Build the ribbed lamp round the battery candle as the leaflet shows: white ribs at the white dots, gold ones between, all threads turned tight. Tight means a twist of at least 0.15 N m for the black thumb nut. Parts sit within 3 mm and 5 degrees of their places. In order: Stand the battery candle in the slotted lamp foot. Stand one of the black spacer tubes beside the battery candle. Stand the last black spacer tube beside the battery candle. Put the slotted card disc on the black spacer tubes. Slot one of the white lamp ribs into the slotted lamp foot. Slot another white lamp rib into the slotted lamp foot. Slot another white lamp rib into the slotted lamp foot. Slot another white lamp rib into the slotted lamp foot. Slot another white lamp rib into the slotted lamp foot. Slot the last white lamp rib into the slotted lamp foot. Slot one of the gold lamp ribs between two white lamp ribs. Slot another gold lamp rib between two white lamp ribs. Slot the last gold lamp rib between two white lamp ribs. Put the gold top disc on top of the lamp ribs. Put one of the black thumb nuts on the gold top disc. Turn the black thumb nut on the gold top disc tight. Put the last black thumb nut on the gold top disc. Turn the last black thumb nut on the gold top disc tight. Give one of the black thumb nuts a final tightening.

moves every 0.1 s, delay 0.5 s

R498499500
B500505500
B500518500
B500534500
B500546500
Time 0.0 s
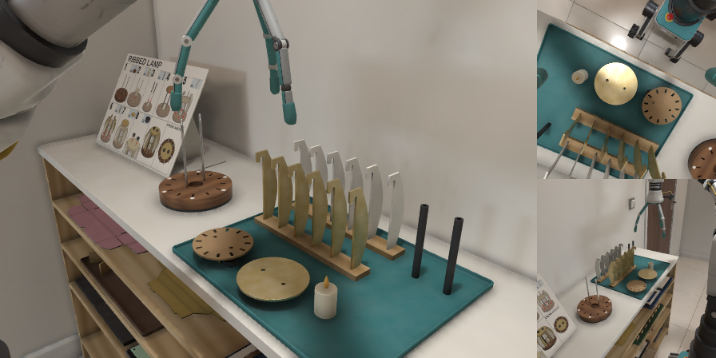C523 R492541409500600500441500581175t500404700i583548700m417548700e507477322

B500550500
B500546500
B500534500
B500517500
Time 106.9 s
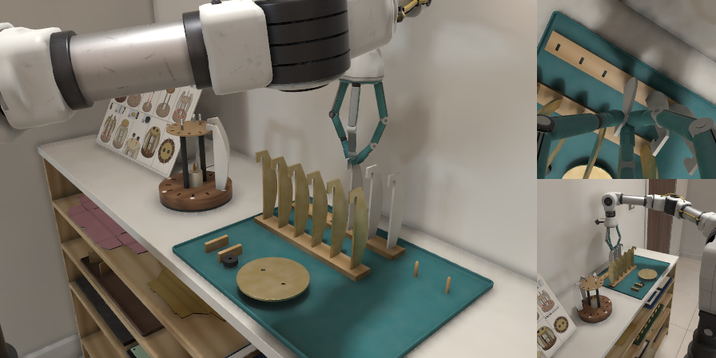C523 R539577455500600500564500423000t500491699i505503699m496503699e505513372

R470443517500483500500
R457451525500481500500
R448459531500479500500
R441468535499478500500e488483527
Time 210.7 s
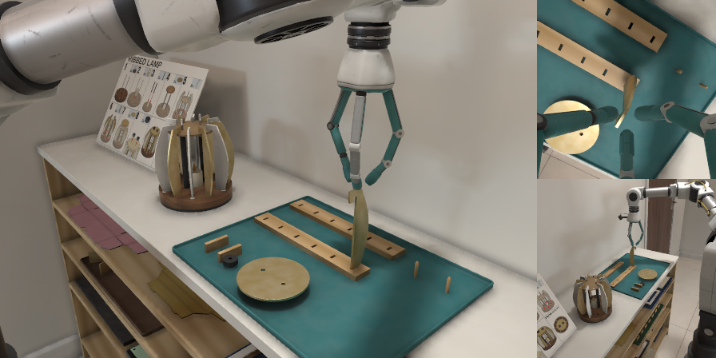C523 R535577420500600500564500423020t500483699i514508699m486508699e500498338

Rt500502500i498499500m502498500
Rt500504500i496498500m504497500
Rt500504500
Rt500504500i496498500m504498500
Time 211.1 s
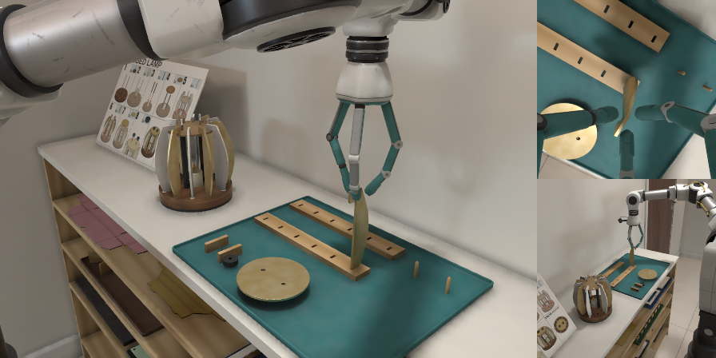C523 R535580420501600499564499423020t500484699i515509699m486508699e500499339

Rt500504500i496498500m504498500
Rt500504500i496498500m504498500
Rt500505500i496497500m504497500
Rt500499500i496497500m500499500
Ri496497500
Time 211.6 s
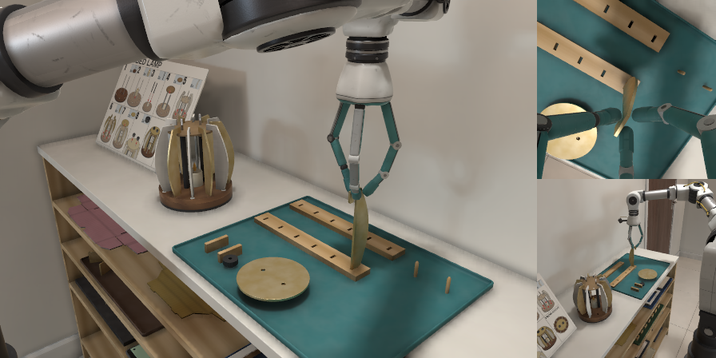C523 R535580420501600499564499423011t500488699i510506699m490506699e500499338

Ri495496499
Rt500508498i495496497m507496497
Rt500513496i490493495m513493495
R498498500t500516495i486491493m517490493
R498490500t500513495i485490492
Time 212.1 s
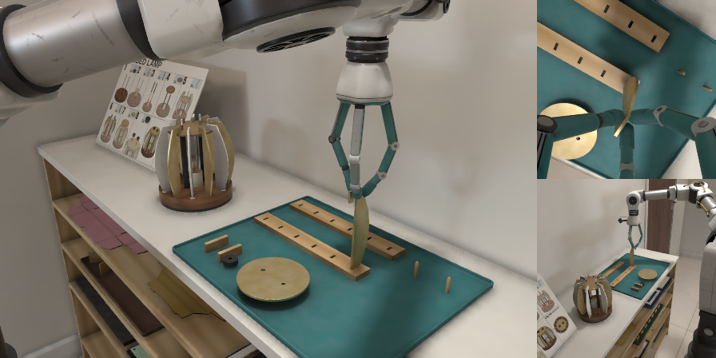C523 R535580420501600499564499423005t500489700i506505700m493504700e500499338

R498482500
R497476501i486490493
R495476504500502500500i487491493
R488477510500507500500e497488505
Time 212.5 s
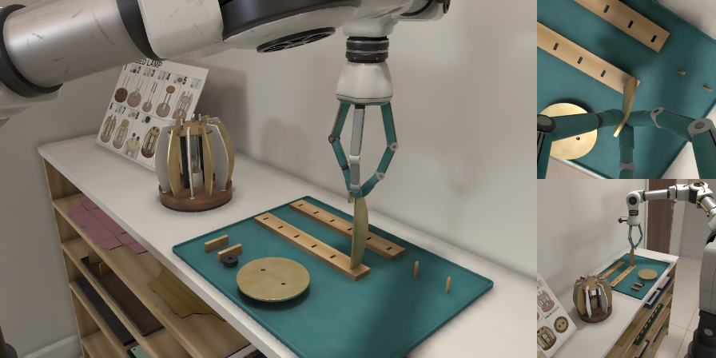C523 R535580420501600499564499423001t500491699i504504699m495504699e500499338

R479478517500513500500
R467475527500521500500
R457473534500527500500
R450471540500533500500
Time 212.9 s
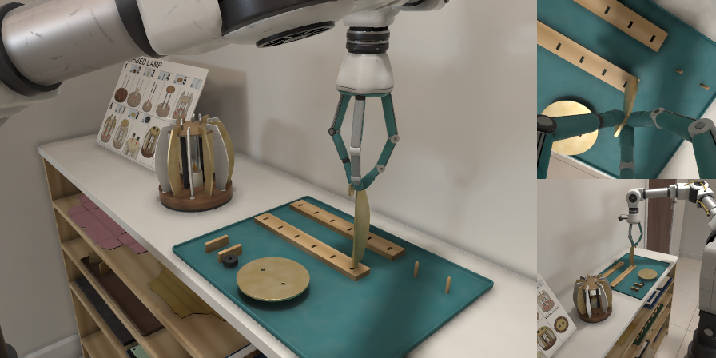C523 R534575420501600499564499423000t500492699i504504699m495504699e499497338

R446470543500537500500e493473530
R445469544501541500500e490470533
R445469545501543500500
R445469545501545500500
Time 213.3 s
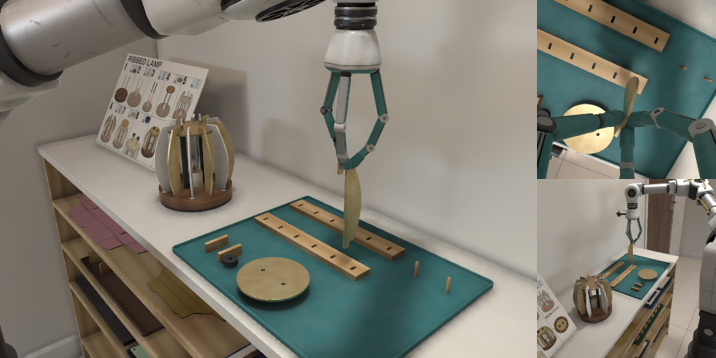C523 R527567427501600499550499413000t500492699i504504699m495504699e498491344

R445470545500546500500
R445469545500548500500e479469541
R444469544500549500500e474467541
R444469544501549500500e471468541
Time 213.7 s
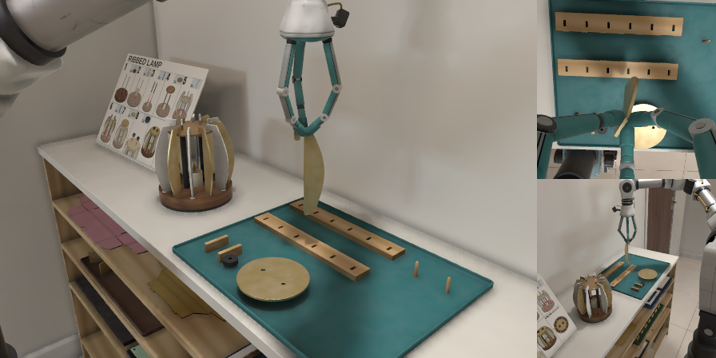C523 R510557441501600499508499400000t500492699i504504699m495504699e495481355

R444470544501550500500e468470541
R445470544501550500500e464472542
R445470545501551501500e460473542
R445470545500551500500
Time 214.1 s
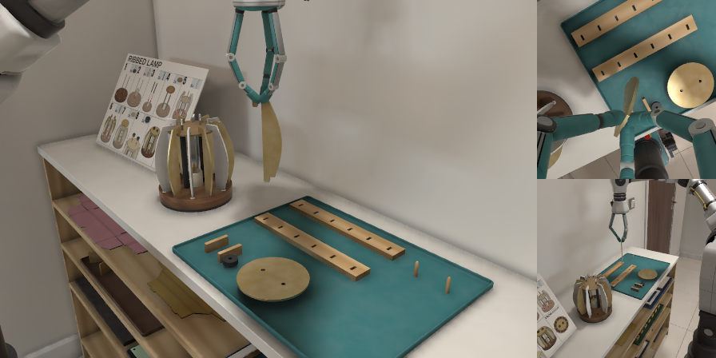C523 R491547456501600499455499411000t500492699i504504699m495504699e488470370

R445470544500551500500
R444470544500550500500
R445471544501549500500i488491494e459492542
R447476542501546500500e462498541
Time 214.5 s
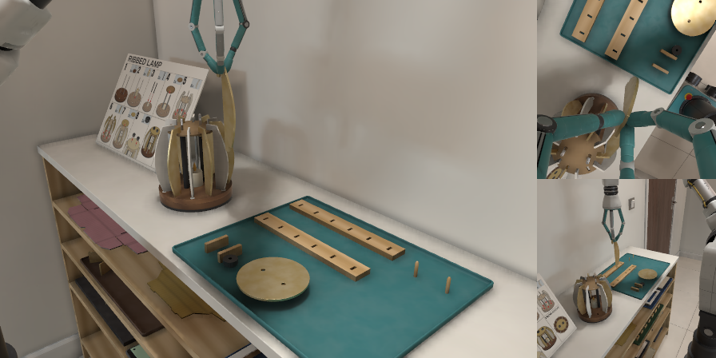C523 R473537471501600499413500451000t500492699i504504699m495504699e475459385

R451483539500542500500e465502539
R459496533500536500500e475507534
R466510527500532500500e484510528
R475530519501531500500e492510520
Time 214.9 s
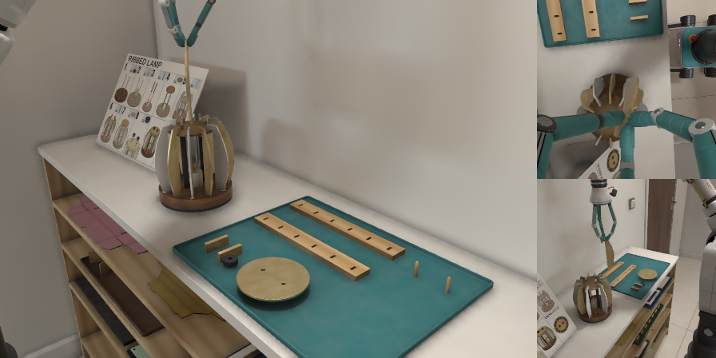C523 R454527487500600498400500508000t500492699i504504699m495504699e458453400

R483545513501533500500
R490559507500536500500
R495567503500539500500
R498572501500539500500
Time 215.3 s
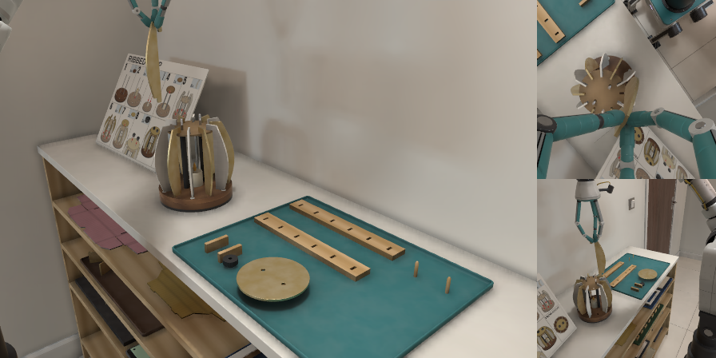C523 R438522500500600498416501554000t500492699i504504699m495504699e448454412

R499571500500537500500
R498563500500531499500
R498553500501525499500e489506514
R500539500501517500500e486502511
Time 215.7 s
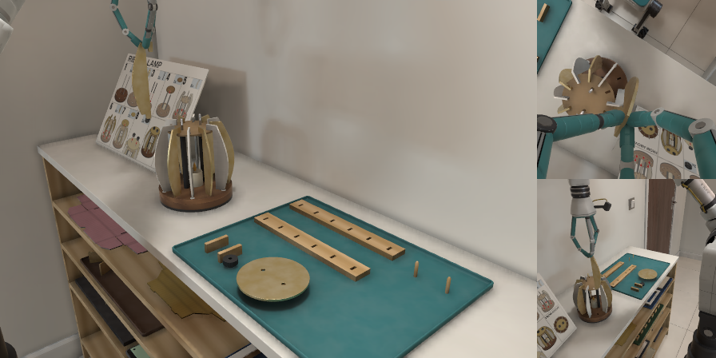C523 R433538504500600498443501582000t500492699i504504699m495504699e447457417

R502527499501511500500e488501508
R502515500
hold
hold
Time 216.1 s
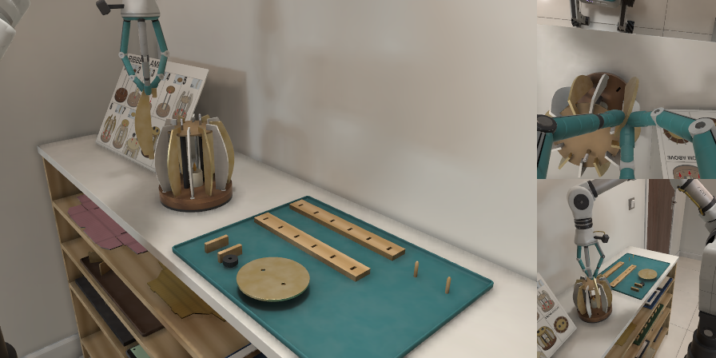C523 R433562504499600498482502598000t500492699i504504699m495504699e445460421

hold
hold
hold
R506499499500500499500
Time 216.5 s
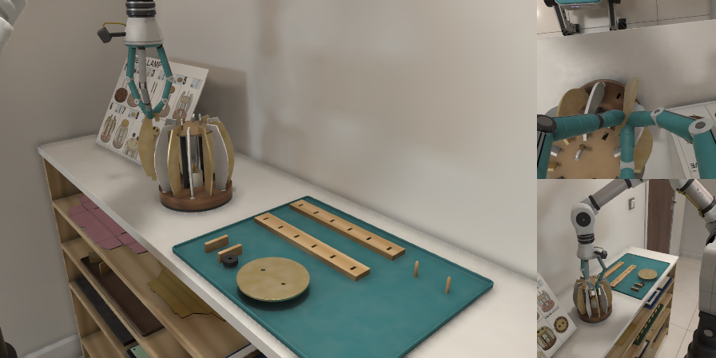C523 R434571504499600499494501600000t500492699i504504699m495504699e442460423

R514499498
R518500497
R516500497500500499500
R510500498
R503501499
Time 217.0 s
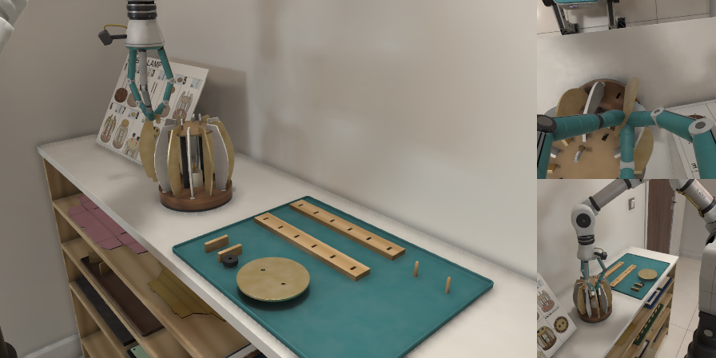C523 R434571504499600499494501600000t500492699i504504699m495504699e442460423

R500503500
R499504500t501513495m514491493
R499505500
R498504500
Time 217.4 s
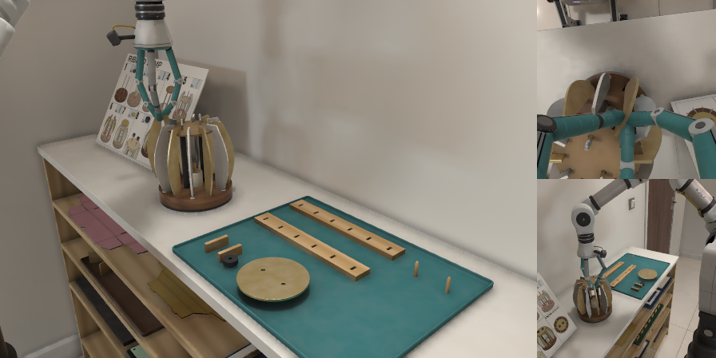C523 R440571504500600499495501600000t500492699i504504699m495504699e445461422

Ri486491493m515490493
hold
hold
R499499500
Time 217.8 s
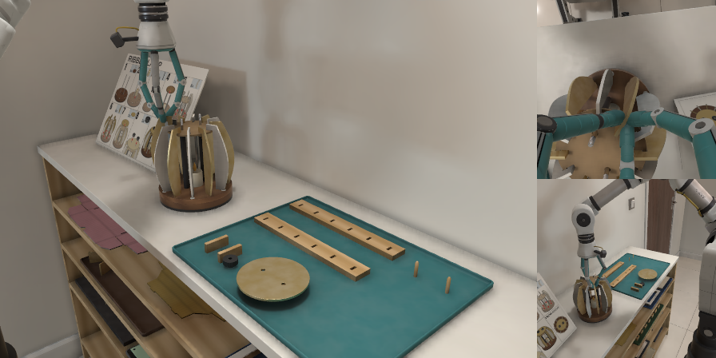C523 R441573504501600499495501600000t500492699i504504699m495504699e445461422

R499500500
R499501500
R499503500
R499503500
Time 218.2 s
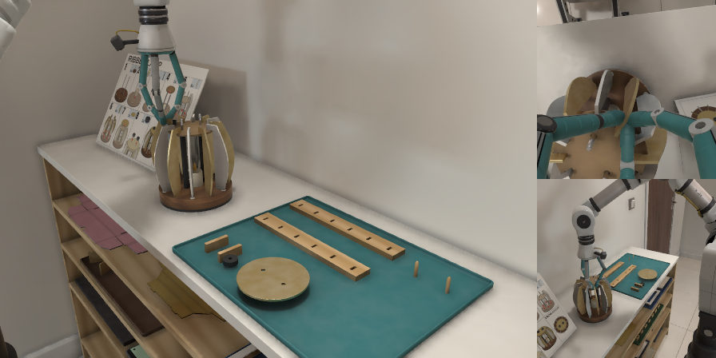C523 R441574504501600499495501600000t500492699i504504699m495504699e445461423

hold
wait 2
R499500500
R499501500
hold
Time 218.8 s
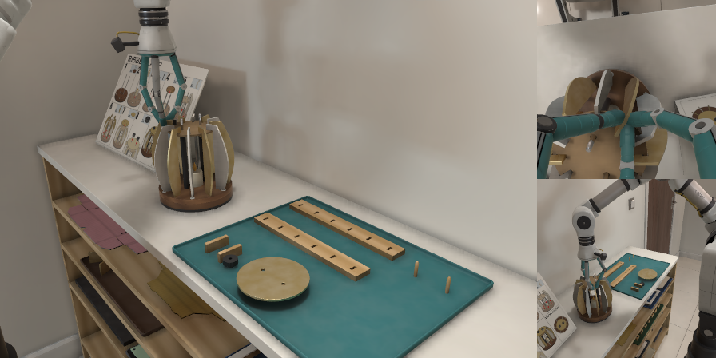C523 R441575504501600499495501600000t500492699i504504699m495504699e445462423

R498501500
hold
hold
hold
Rt500510496i490493495m511493495
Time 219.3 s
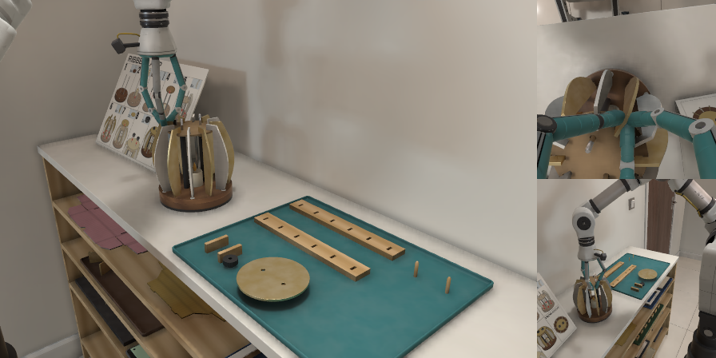C523 R441575504501600499495501600000t500492699i504504699m495504699e445462423

Rt500503499i497498499m504498499
Rt500499500i501500500m499500500
Rt500499500i501501500m499500500
Rt500499500i501501500m498501500
Rt500498500i502501500m498501500
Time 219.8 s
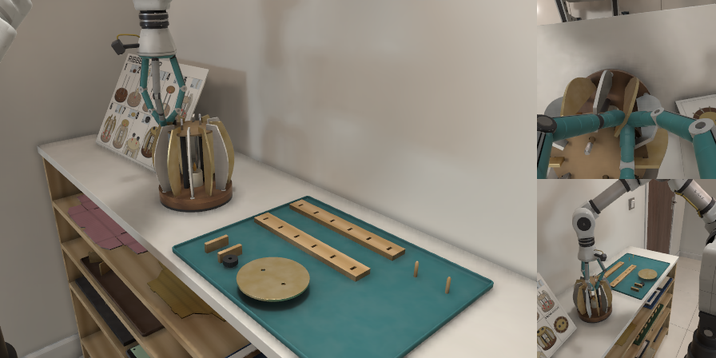C523 R441576504501600499495501600000t500492699i504504699m495504699e445462423

Rt500495500i506503500m494503500
Rt500495500i506502500
Rt500498500m496501500
Ri502500500
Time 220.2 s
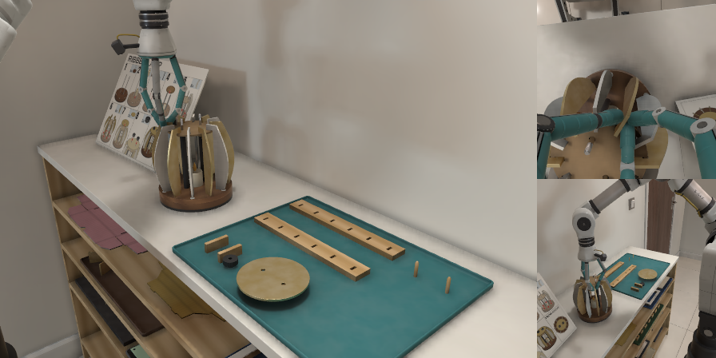C523 R441576504501600499495501600005t500490699i506505699m494505699e445462423

R499498500i501500500
R499493499
R499488499
R498485499501500500500
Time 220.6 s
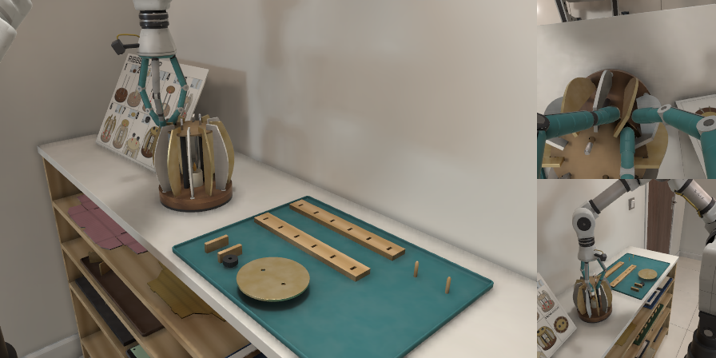C523 R441576504501600499495501600016t500485699i512508699m488508699e445462423

R498486500
R499490500
hold
hold
hold
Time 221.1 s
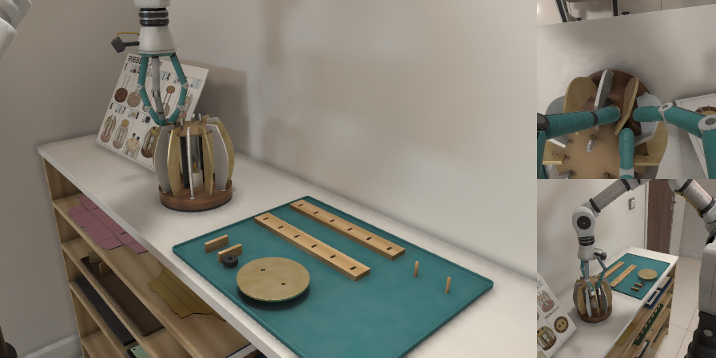C523 R441573503501600499495501600016t500485699i512508699m488507699e445461422

R500491498t500497500i503501500m497502500
R502483494t500491500i508504500m492504500
R509481483t500486500i512507500m488507500
R516486471500499500500t500484500i514508500m486508500
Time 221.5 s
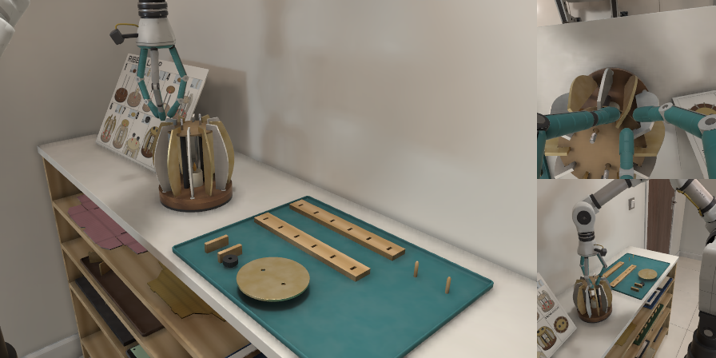C523 R441570504500600500495500600016t500485699i512508699m488507699e445460421

R526496457t500484500i515509500m485509500
R533504446500498500500t500484500i515509500m485509500
R537511439t500483500i515509500m485509500
R538514437500498500500t500483500i515509500m485509500
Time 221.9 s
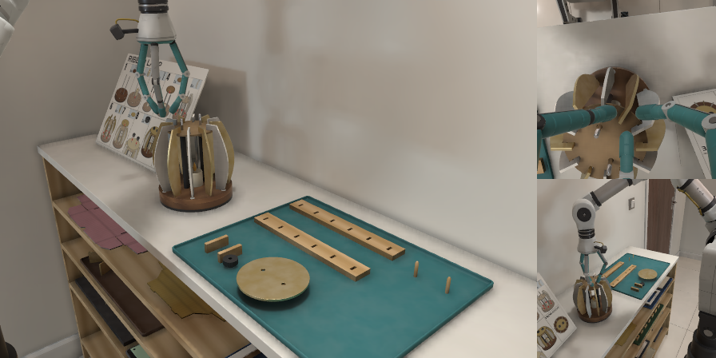C523 R442566502501600500495500600033t500476699i520511699m480511700e445458418

R538516437499498500500t500483500i516509500m484509500
R537516438499498500500t500483500i516509500m484509500e537503450
R537516438499498500500t500485500i514508500m486508500e544511446
R538516438499498500500e548519441
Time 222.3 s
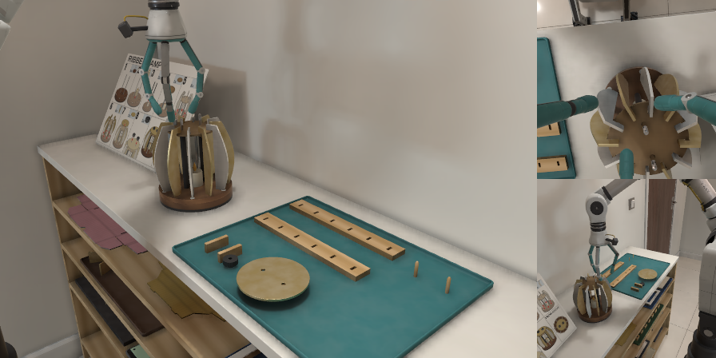C523 R453567485500600500493500600077t500455700i539523699m461522700e453452404

R538517437499498500500e547525437
R538517437499498500500e544530434
R538517438499498499500e539534431
R538517438499498499500e534539430
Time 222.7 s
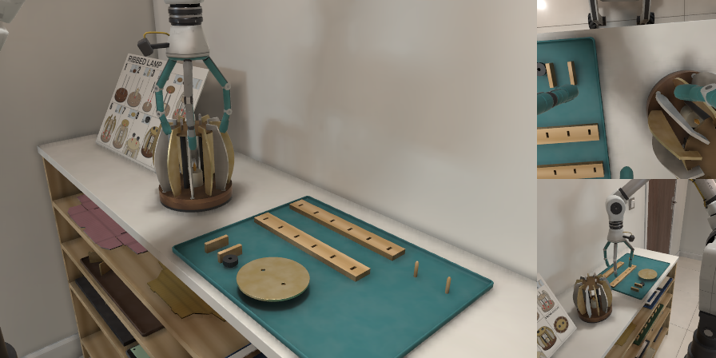C523 R466572464500600501491499600122t500432700i558534700m442534700e466452386

R537517439499498499500e528543428
R536519439499498500500e524549428
R533526444499498500500e522558432
R530533450499498499500e519564440
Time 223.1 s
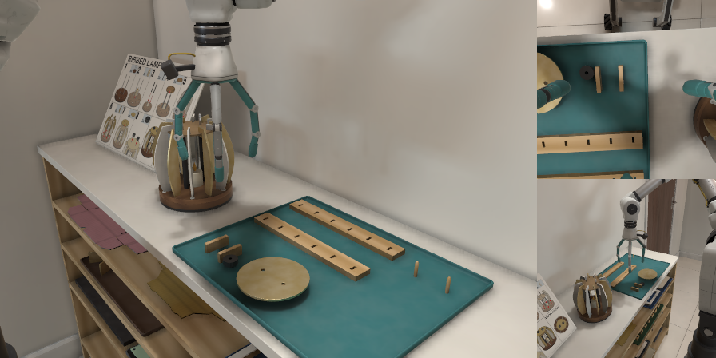C523 R480578442499600501488499599131t500428700i562536700m438536700e481461364

R522541463e517563457
R515544475499499499500e514556472
R507540487e511543485
R503531494e508533492
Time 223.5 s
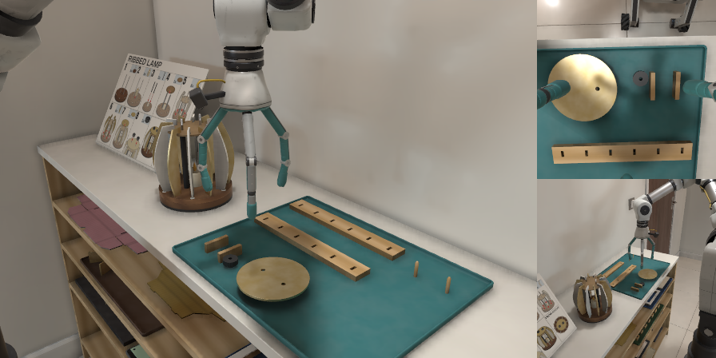C523 R493585421499600501485499599131t500428700i562536700m438536700e490478339

R500518499e505520496
Re502510496
hold
hold
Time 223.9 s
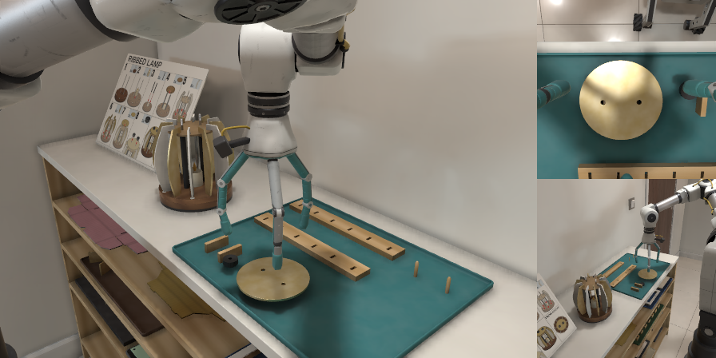C523 R500600411499600500484500599131t500428700i562536700m438536700e495497327

hold
R499499500500493500500e500508495
R499500501500485500500e502517494
R499501501500475499500e503525493
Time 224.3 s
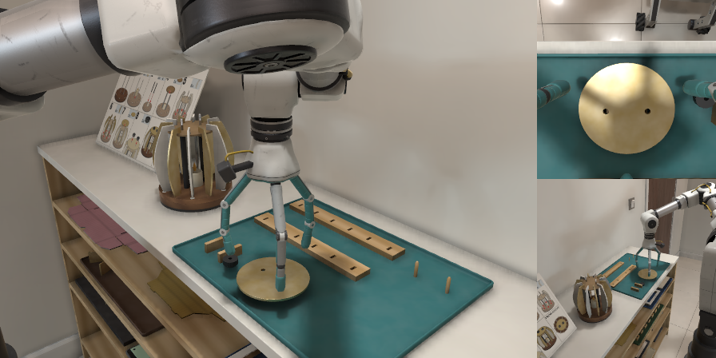C523 R500605410500600500484500599131t500428700i562536700m438536700e497501327

R499502501500469499500
R500503500500468499500
R500504501500472500500e501516496
R500511501499481500500e503517499
R499517501499489500500
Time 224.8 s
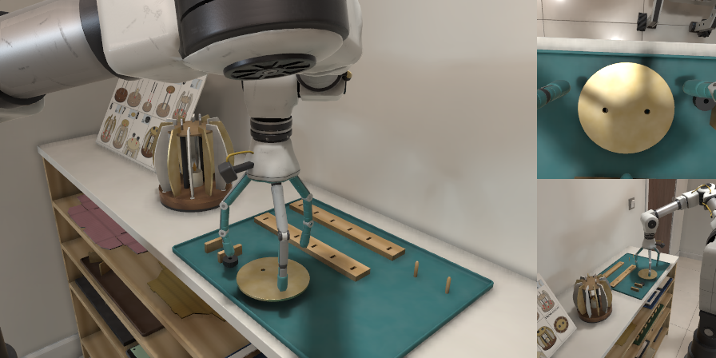C523 R500605410500600500473500596131t500428700i562536700m438536700e497505326

R499518501
R498517500
R498510500
hold
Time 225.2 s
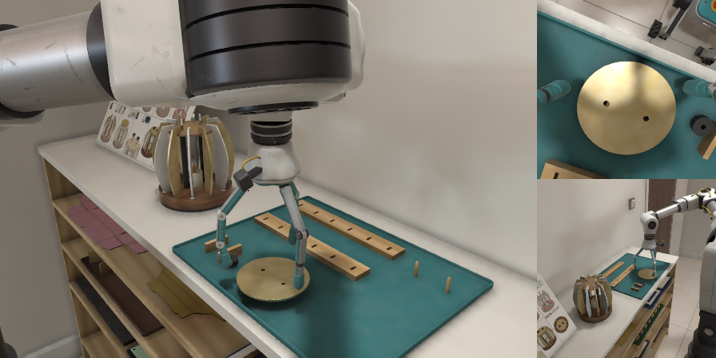C523 R500607411500600500442500581131t500428700i562536700m438536700e498510325

hold
hold
Rt500502500i498499500m501499500
Rt500508500i493496500m506496500
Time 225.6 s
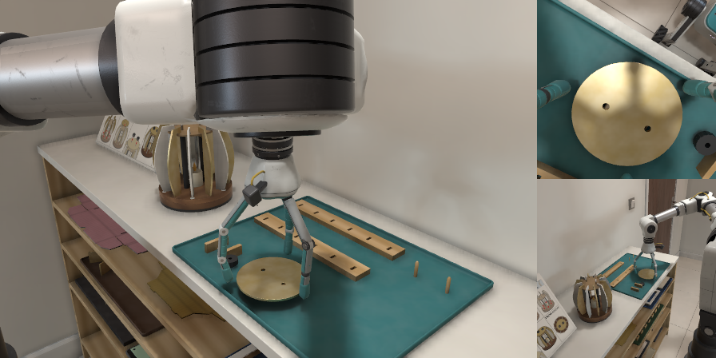C523 R500613411500600499436500577131t500428700i562536700m438536700e499513327

Rt500512500i490494500m509494500
Rt500511500i491494500m510495500
Rt500504500m506497500
Rt500513500i480488500m519489500
Rt500524499i467481498m531481498
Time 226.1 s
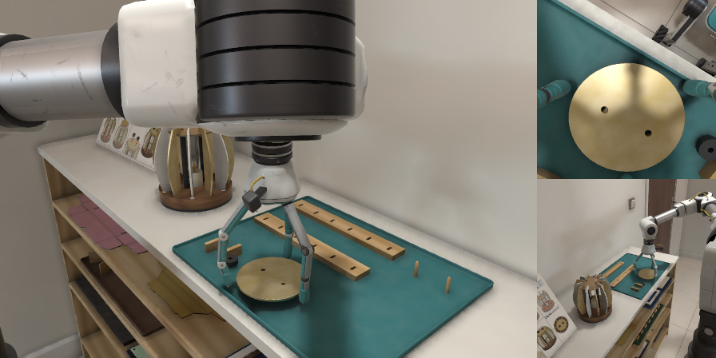C523 R500614411500600499436500577129t500430700i561536700m438536700e499513327

Rt500526498i465480497m533480497
R499498500m533481497
R499490500t500525499
R498480500500499500500t500524499
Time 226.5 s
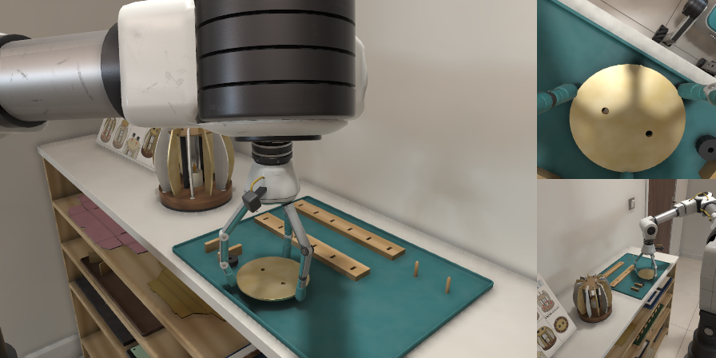C523 R500614411500600500437500577116t500437699i556533699m444533700e499513327

R497468502500497500500
R496458504500494500500
R493448512500488500500e497482502
R489441521500481500500e499475511
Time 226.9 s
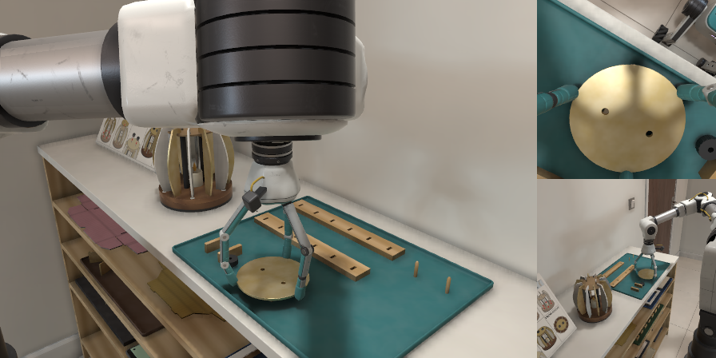C523 R500614410500600499437500577113t500439699i555533700m445532700e499513326

R483441533500475499500
R478445542500472499500
R473454551499470500500
R470462557499468500500
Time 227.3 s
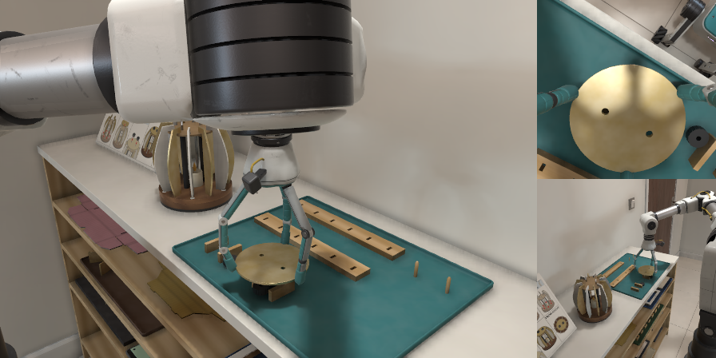C523 R500603411500600500433500574113t500439699i555533700m445532700e498509325

R469471561500467500500
R467477564500466500500e502483562
R467481564500465500500
R466484565500465500500
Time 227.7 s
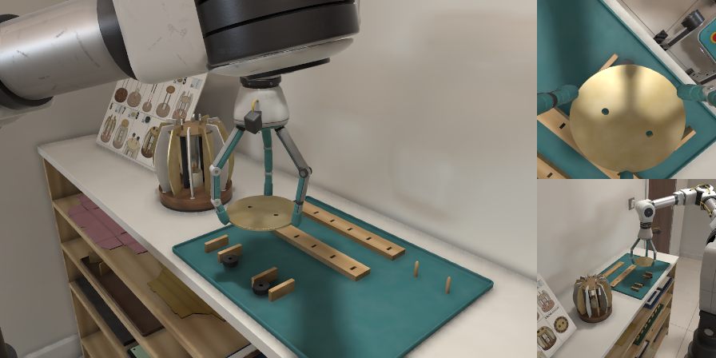C523 R495584423501600500415501552113t500439699i555533700m445532700e500499337

R466485566501465500500
R466486566501466500500m534482497
R466486566501467500500
R466487566501467500500
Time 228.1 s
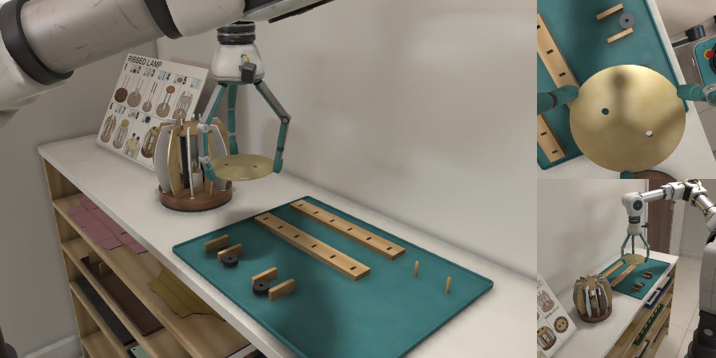C523 R484574443501600499401501515113t500439699i555533700m445532700e500493360

R466488565501469499500
R467488565501470499500e473500561
R468489561501474499500
R471491554500478500500
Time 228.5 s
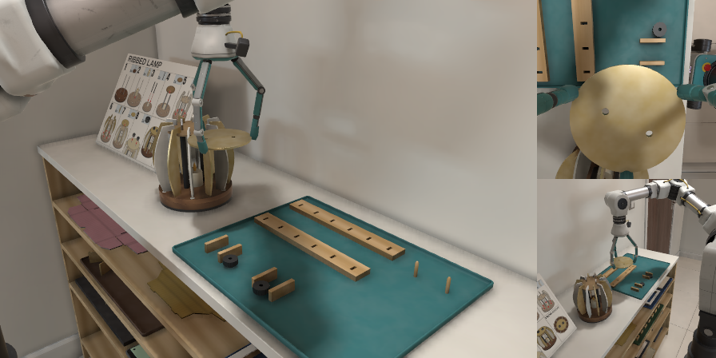C523 R474569466501600500403500474113t500439699i555533700m445533700e497491384

R477495542501483500500
R484499531501488500500
R491507517
R495512507
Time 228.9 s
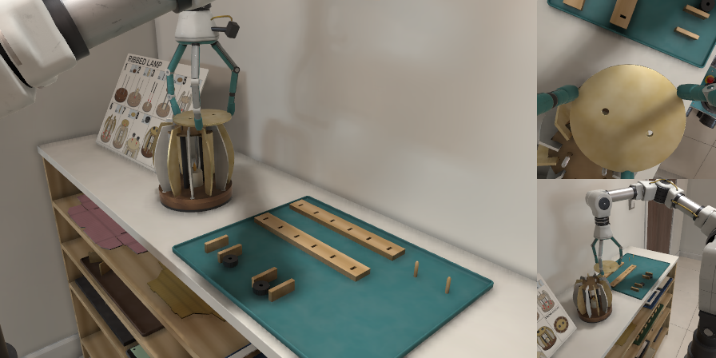C523 R463565488501600500419500441113t500439699i555532700m445533700e488491406

R498511502
hold
hold
R498500500
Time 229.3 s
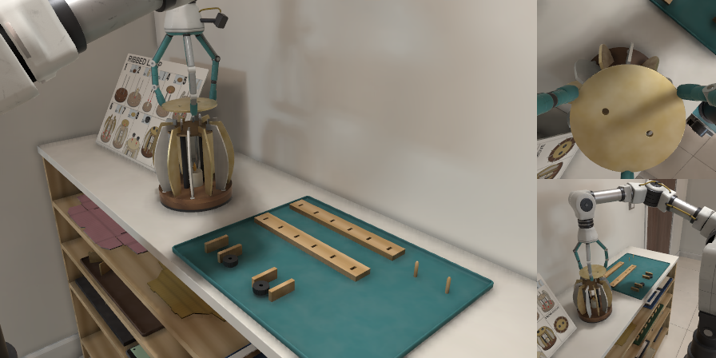C523 R455564503500600500432500426113t500439699i555532700m445533700e481493418

hold
Rm533480497
R499500500
R500502501500501500500
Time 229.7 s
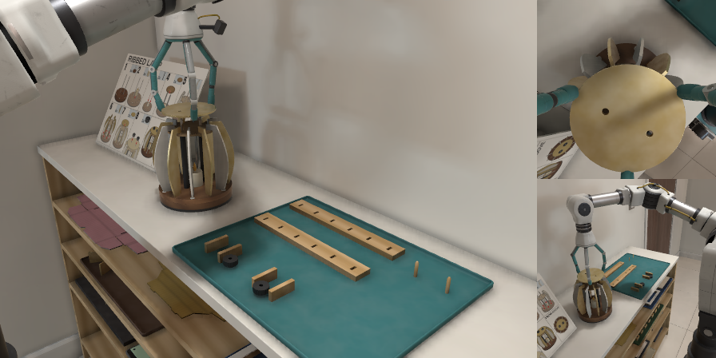C523 R455567504501600500433501426113t500439699i555533700m445533700e481495418

R501504502500502500500
R501505502500503501500
R500504501
R499503501
R499502500
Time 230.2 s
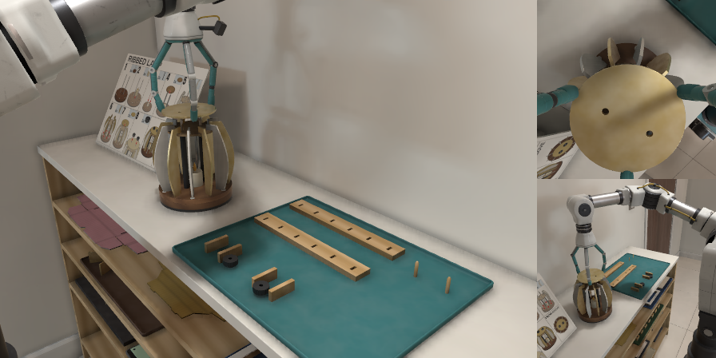C523 R455568504501600500433501426113t500439699i555533700m445532700e481495418

R498502500
R498502500
R498502500
R499503500
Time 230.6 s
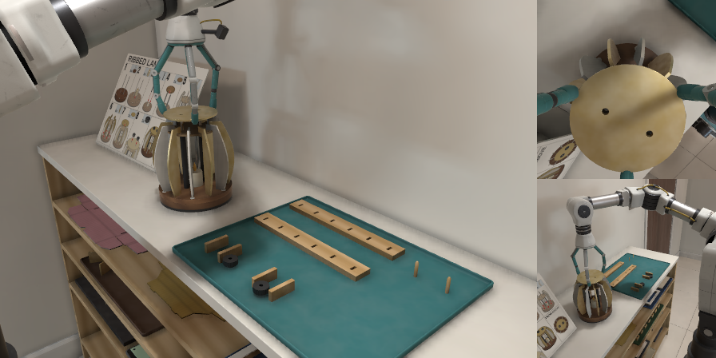C523 R456570504500600500431500428113t500439699i555533700m445532700e482496418

R499503500i466481496m533481497
R499504500
R498505500
R498505501
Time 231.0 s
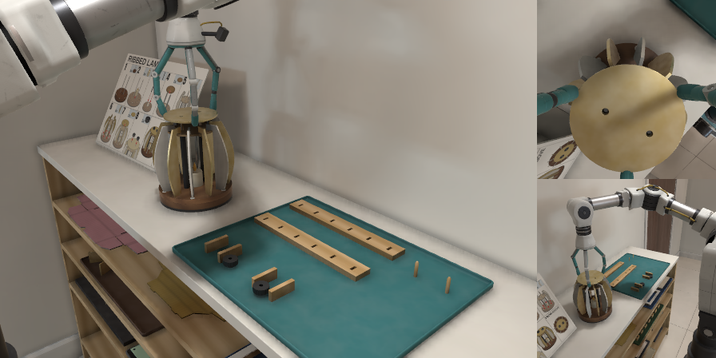C523 R456571504500600500431500428113t500439699i555533700m445532700e482497418

R498505501
hold
R499501500
hold
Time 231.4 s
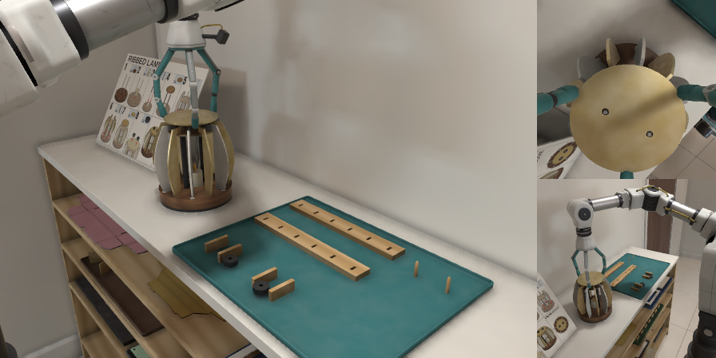C523 R456572504499600500431500428113t500439699i555533699m445532700e482497418

hold
hold
Rt500520500i471483498m529484498
Rt500508500i488493500m512494500
